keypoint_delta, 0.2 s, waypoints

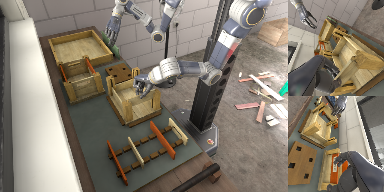R -202 522 1050, -41 91 -1, 3 0 -100, 61, tips 15 9 124, 24 84 126, 6 84 125, -10 40 66, -22 39 60. L -25 596 648, -37 91 -19, 46 0 -89, 3, tips 15 -36 124, 24 -54 125, 7 -54 125, -10 -42 56, -22 -41 51. Base. Camera 1550, -1 68 73, 100 1 0

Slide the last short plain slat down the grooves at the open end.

R500500500500500496500500505t500500500i500500500m500499500r500499500l500500500 L499530499500501506504501498t501487496i499506498m499506497r499500501l501501501
